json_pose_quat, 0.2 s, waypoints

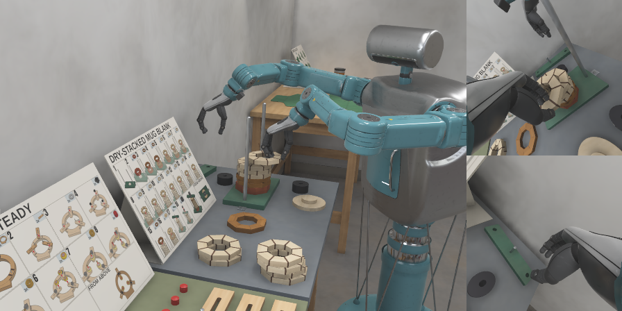R 656 -300 173, 0 0 -100, 91 -42 0, 41, tips 15 19 125, 21 75 125, 4 75 125. L 497 -52 152, -1 0 -100, -87 50 1, 18, tips 15 -30 124, 21 -63 125, 4 -64 125. Base. Camera 1035 1387 652, -25 -92 -31, -97 25 4
{"right": {"position": [0.656, -0.300, 0.173], "rotation": [0.001, -0.843, -0.537, -0.001], "gripper": 0.041, "thumb": [0.015, 0.019, 0.125], "index": [0.021, 0.075, 0.125], "middle": [0.004, 0.075, 0.125]}, "left": {"position": [0.497, -0.052, 0.152], "rotation": [0.002, 0.501, -0.865, -0.003], "gripper": 0.018, "thumb": [0.015, -0.030, 0.124], "index": [0.021, -0.063, 0.125], "middle": [0.004, -0.064, 0.125]}, "base": [0.000, 0.000, 0.000]}

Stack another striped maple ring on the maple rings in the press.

{"left": {"position": [0.512, -0.086, 0.149], "rotation": [0.000, 0.495, -0.869, 0.002], "gripper": 0.003, "thumb": [0.018, -0.053, 0.116], "index": [0.021, -0.048, 0.120], "middle": [0.005, -0.057, 0.122]}}
